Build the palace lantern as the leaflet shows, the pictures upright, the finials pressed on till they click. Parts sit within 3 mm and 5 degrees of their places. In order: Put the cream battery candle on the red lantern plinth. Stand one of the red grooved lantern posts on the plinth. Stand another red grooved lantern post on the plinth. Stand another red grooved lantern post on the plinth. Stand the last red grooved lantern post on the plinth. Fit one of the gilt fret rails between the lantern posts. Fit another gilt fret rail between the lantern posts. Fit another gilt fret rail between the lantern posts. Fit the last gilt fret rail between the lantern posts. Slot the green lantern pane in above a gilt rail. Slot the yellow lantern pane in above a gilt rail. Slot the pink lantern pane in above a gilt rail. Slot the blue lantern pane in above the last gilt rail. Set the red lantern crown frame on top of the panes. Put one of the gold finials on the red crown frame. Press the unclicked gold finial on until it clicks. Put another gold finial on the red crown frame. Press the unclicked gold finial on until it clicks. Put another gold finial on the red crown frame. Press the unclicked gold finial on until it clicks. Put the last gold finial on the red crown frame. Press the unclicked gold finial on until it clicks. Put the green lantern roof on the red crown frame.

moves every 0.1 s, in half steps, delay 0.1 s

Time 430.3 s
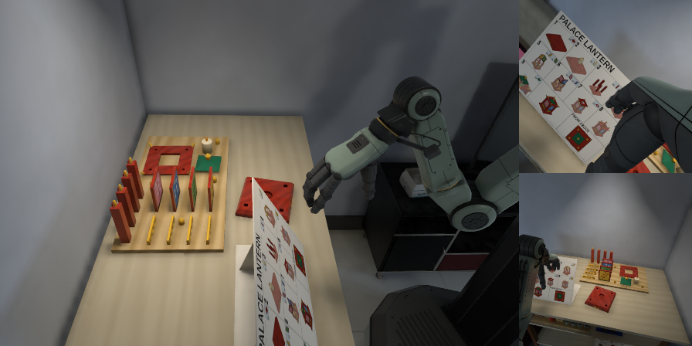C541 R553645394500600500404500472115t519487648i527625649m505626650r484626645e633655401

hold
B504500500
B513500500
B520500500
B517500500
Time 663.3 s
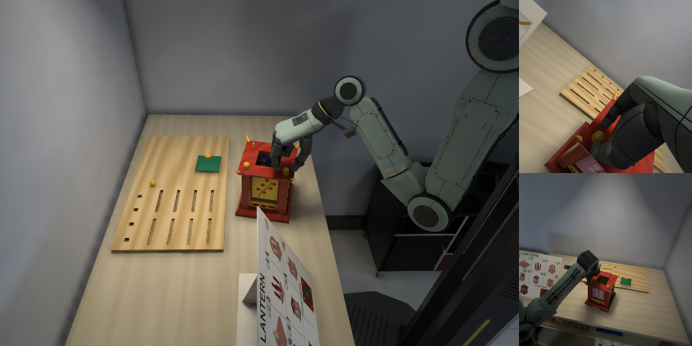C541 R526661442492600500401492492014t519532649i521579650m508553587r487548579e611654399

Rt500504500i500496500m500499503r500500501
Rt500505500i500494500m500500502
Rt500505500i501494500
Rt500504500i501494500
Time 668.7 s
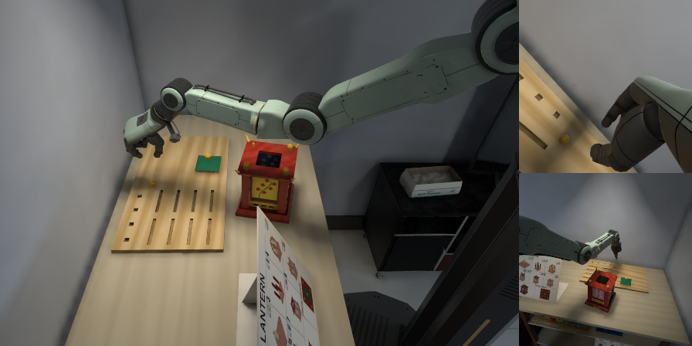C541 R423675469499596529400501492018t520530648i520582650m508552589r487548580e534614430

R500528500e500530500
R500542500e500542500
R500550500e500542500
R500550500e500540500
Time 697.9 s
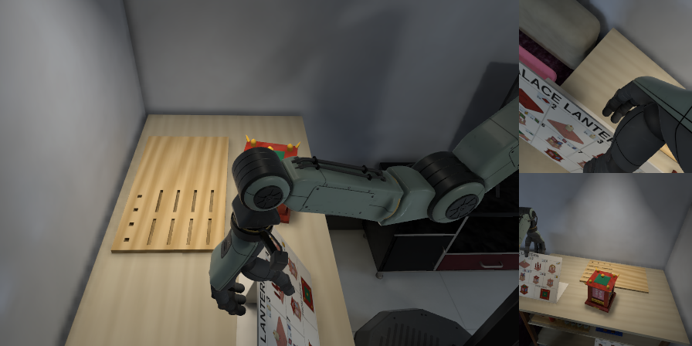C541 R507649336550587500414550494075t520506649i527602650m505600650r484599645e585606364

Ri500496500m500495500r500495500
Rt500503500i500495500m500495500r500495500
Rt500503500i500495500m500495500r500495500
Rt500503500i500495500m500495500r500495500
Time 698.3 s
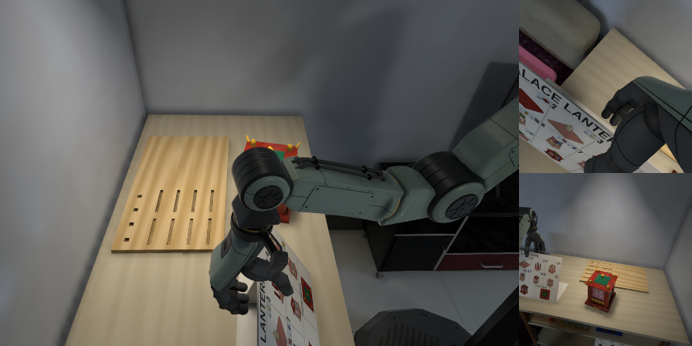C541 R507649336550587500414550494066t520509649i527596650m505594650r484593645e585606364

Rt500503500i500495500m500495500r500495500
Rt500504500i500495500m500495500r500495500
Rt500504500i500495500m500495500r500495500
Rt500504500i500494500m500495500r500495500
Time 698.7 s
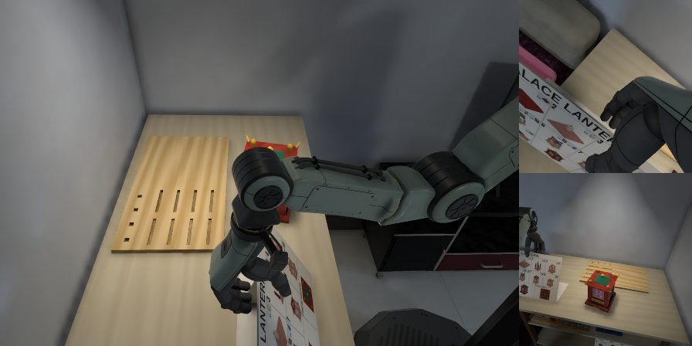C541 R507649336550587500414550494055t520514649i527589650m505587650r484586645e585606364

Rt500505500i500494500m500495500r500495500
Rt500506500i500494500m500495500r500495500
Rt500506500i500494500m500495500r500495500
Rt500507500i500494500m500495500r500495500
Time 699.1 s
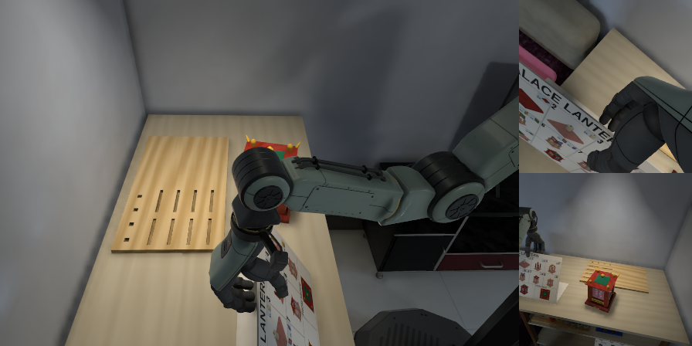C541 R507649336550587500414550494042t520520649i527582650m505581650r484580645e585606364

Rt500507500i500494500m500495500r500495500
Rt500507500i500494500m500494500r500495500
Rt500507500i500494500m500494500r500495500
Rt500507500i500494500m500494500r500495500
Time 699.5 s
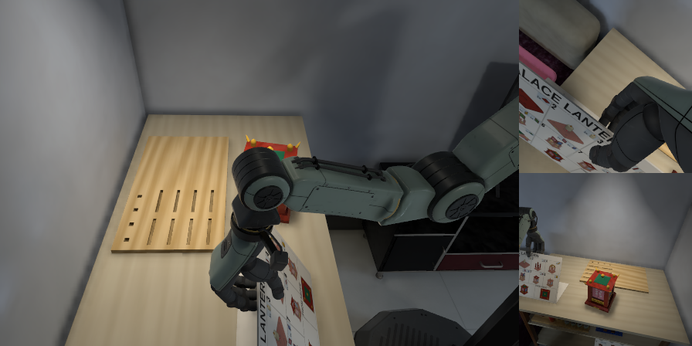C541 R507649336550587500414550494026t520529649i527574650m505573650r484573646e585606364

Rt500507500i500494500m500494500r500495500
Rt500507500i500494500m500494500r500495500
Rt500507500i500494500m500494500r500495500
Rt500507499i500493499m500494499r500495500
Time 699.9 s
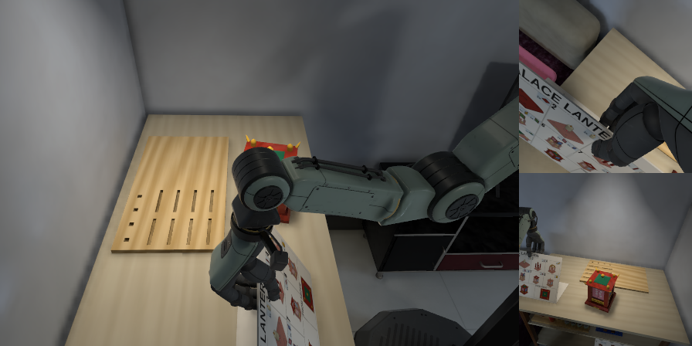C541 R507649336550587500414550494010t520537649i527567651m505566650r484567646e585606364

Rt500507499r500495500
Rt499506500i500499500m500498500
Rt499505500m500499500
Rt500504498i500496498r500497500
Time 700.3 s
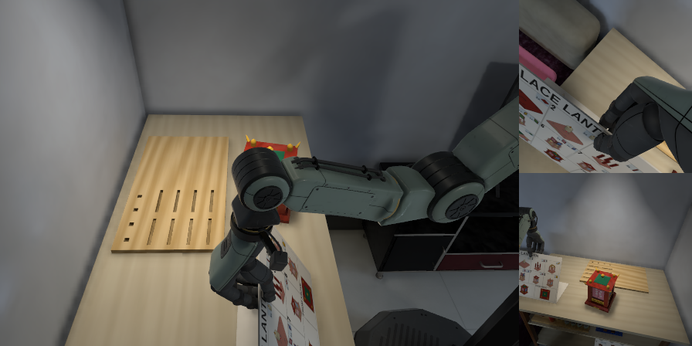C541 R507649336550587500414550494001t519544649i527565651m505563650r484562646e585606364

R502498501t502512495i500489496m500495497r500496500
R500498512t503521492i499485494m501492496
R498496531t503523491i499485494r500496498
R498498549t502523491i499485494m501493497r500496498
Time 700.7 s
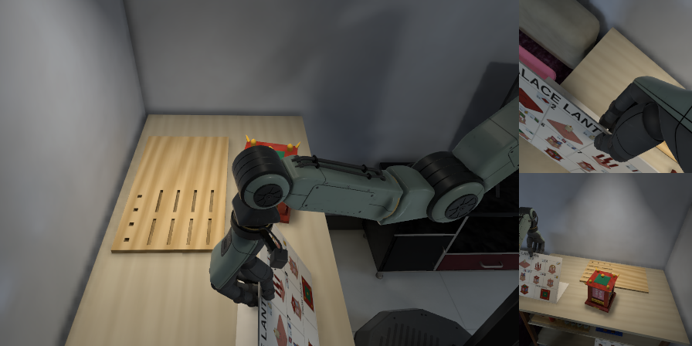C541 R507649339550587500414550494000t520545648i526562650m506561649r484559646e585606366

R496498560499498502500t502523491
R496498564i500484493
R497496563502498501500
R497498554
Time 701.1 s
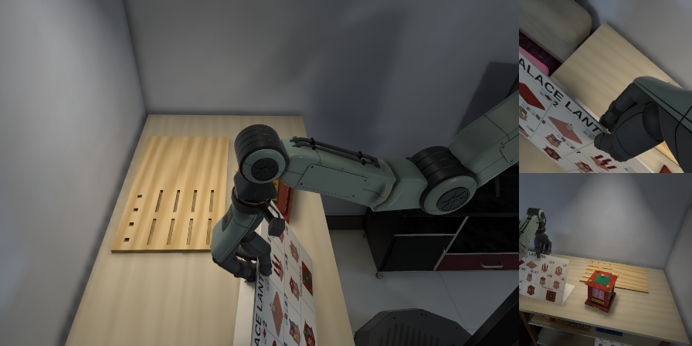C541 R506649353549587500413549493000t521545648i529562650m506560649r483558645e586608372

R497502542500498500500
R499504527
R499502513
hold
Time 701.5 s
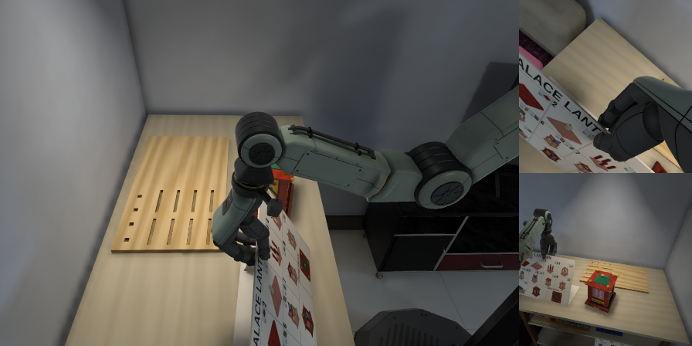C541 R506650359549587500413549492000t521545648i529562650m506560649r484558645e586608375

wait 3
Rt500518493i497488495m500496497
R501500498t500506498i499496498m500499499r500499500
Rt500499500i501500500m500501500r500501500
Ri501501500
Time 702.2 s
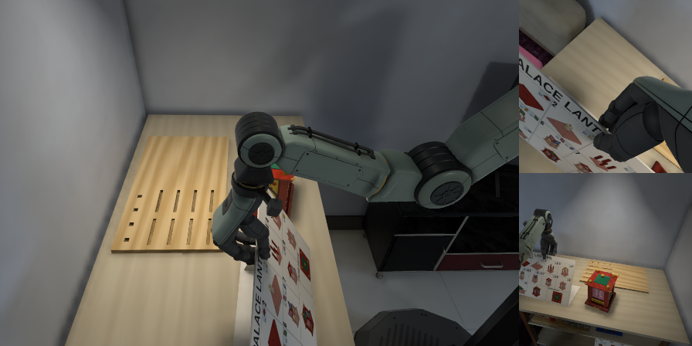C541 R506650359549587501413549492000t521544648i529563650m506561649r483558645e586608375

Rm500501500r500501500
R499498502t500499500i500501500m500501500r500502500
R495488502t500497500i500503500m500503500r500503500
R488478500t499493499i500509499m500509500r500509500
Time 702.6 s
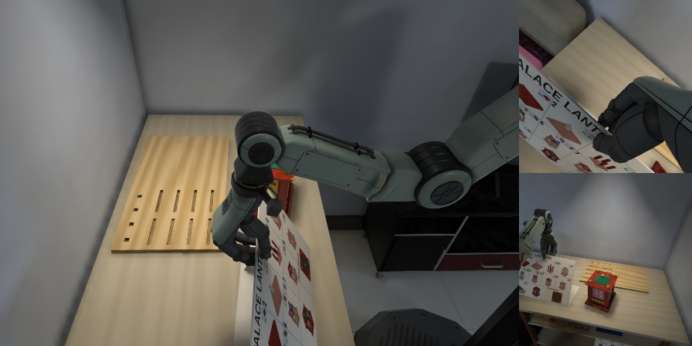C541 R505649359549587501413549492003t521541649i529565650m506563649r483560645e585608375

R482468499t499491500i499512500m500513501r500516501
R478460499t499490500i499513500m500514500r501512500
R479462500t499490500i499511500m500512500r500514500
R484470500t500494500i499506500r500510500
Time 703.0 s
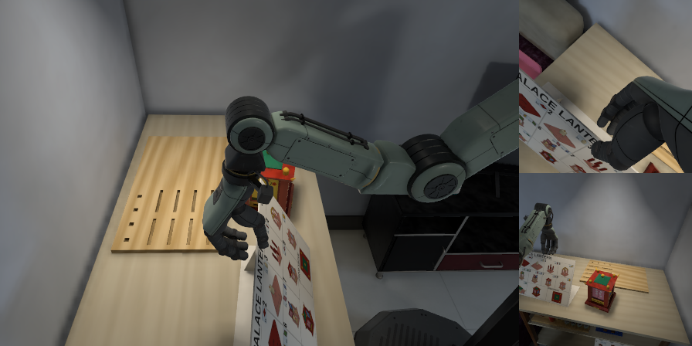C541 R501641359549587501413549492030t520530648i528580650m506579649r484576645e580603374

R491482500t500498500
Rt500501500
Rt500502500
hold
R500498500t500498500i500503500m500503500r500502500
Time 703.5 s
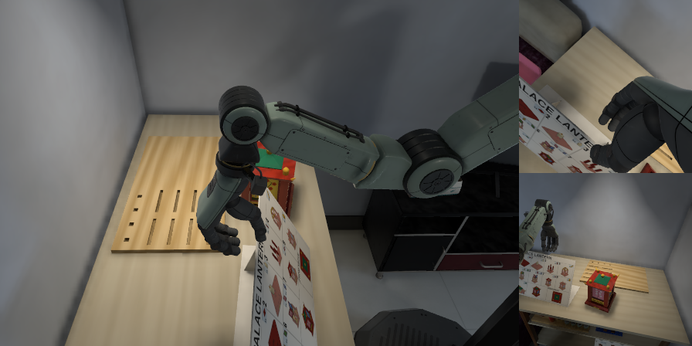C541 R500639359549587501413549492034t520529648i528582650m506582649r484584646e578601374

R500486500t500494500i500506500m500507500r500506500
R500470500t500491500i500509500m500509500r500509500
R498458499t500490500i500510500m500510500r500510500
R493452496t500489500i500511500m500510500r500511500
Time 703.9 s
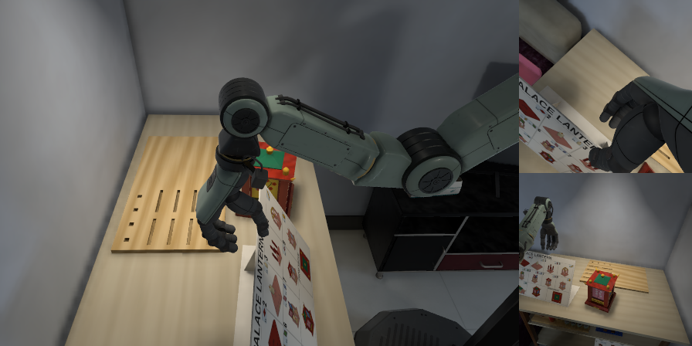C541 R500633359549587501413549492052t520520648i528592650m505592650r484593646e577600374

R481458485t500489500i500511500m500511500r500511500
R472474477t500489500i500511500m500511500r500511500
R474496481t500489500i500511500m500511500r500510500
R485512487t500489500i500510500m500511500r500510500
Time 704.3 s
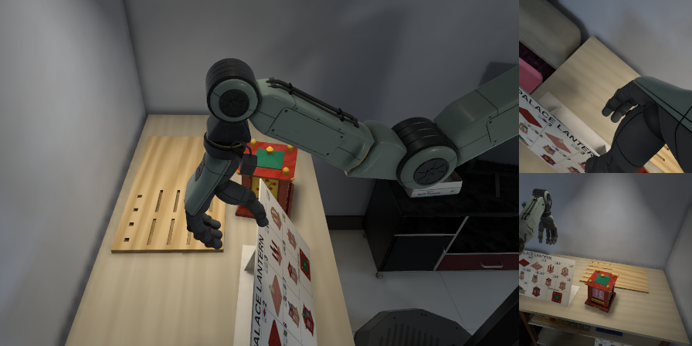C541 R494627355549587501413549492081t519506648i528607650m505606650r484607646e572593372

R496512495t500489500i499510500m500511500r500510500
Rt500489500i499510500m500510500r500511500
R501500503t500490499m500510500r500511500
Rt500492499i500508499m500509500r500509499
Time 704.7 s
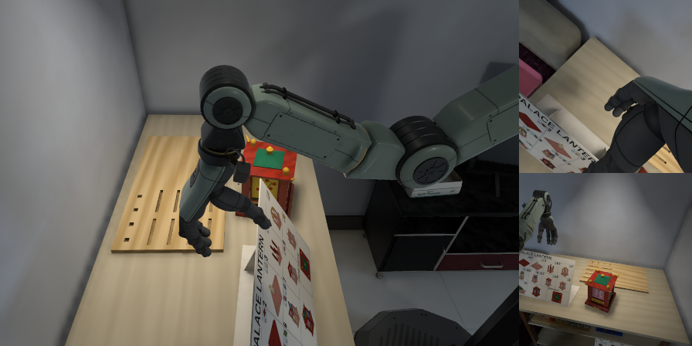C541 R494629355549587501413549492109t519492648i527620650m505620650r483621646e572593372

hold
hold
hold
hold
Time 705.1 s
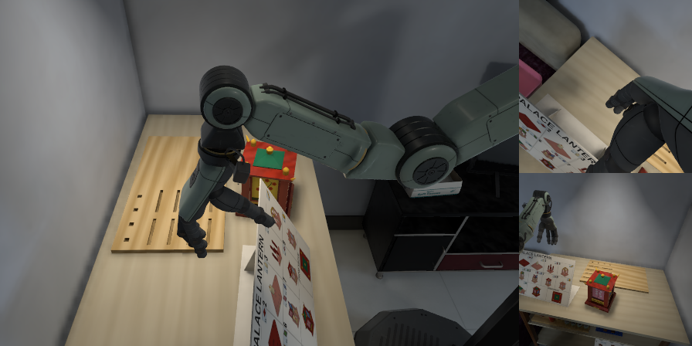C541 R494629355549587501413549492115t519487647i527625649m505626650r483626645e572593372

hold
hold
hold
hold
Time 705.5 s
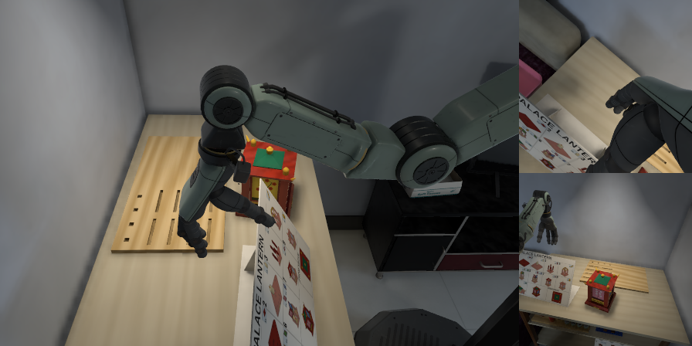C541 R494629355549587501413549492115t519487647i527625649m505626650r483626645e572593372

hold
hold
hold
hold
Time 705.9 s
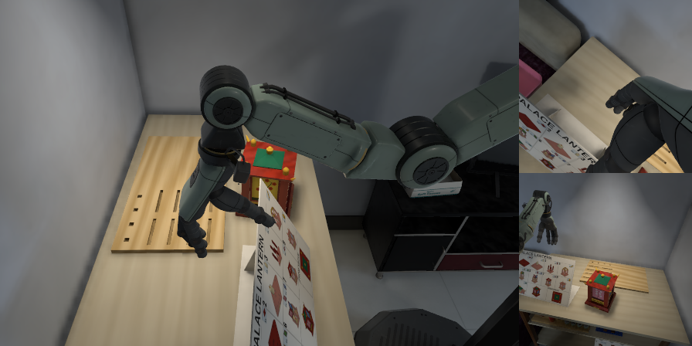C541 R494629355549587501413549492115t519487647i527625649m505626650r483626645e572593372

done
